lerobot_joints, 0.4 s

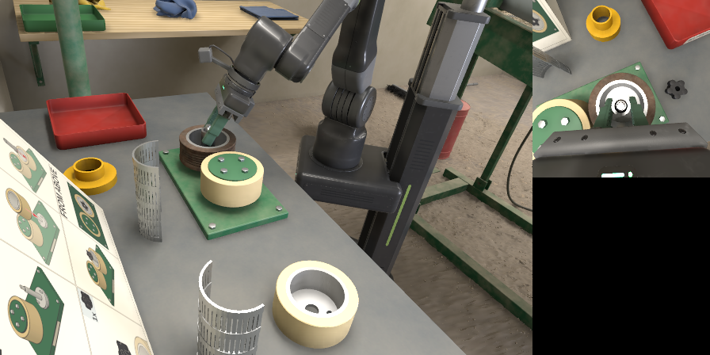R joints -63 17 107 -30 40 -114, 377 334 91, 44 14 -89, 30 -95 0, 29. Torso joints 351. Camera 205 1061 494, 4 -83 -56, -99 -13 11
{"j1.pos": -62.6, "j2.pos": 17.4, "j3.pos": 106.7, "j4.pos": -30.4, "j5.pos": 40.0, "j6.pos": -114.3, "grip.pos": 26, "t1.pos": 350.6}

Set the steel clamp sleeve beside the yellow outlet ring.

{"j1.pos": -62.8, "j2.pos": 15.6, "j3.pos": 104.7, "j4.pos": -28.3, "j5.pos": 43.3, "j6.pos": -117.0, "grip.pos": 0, "t1.pos": 350.7}
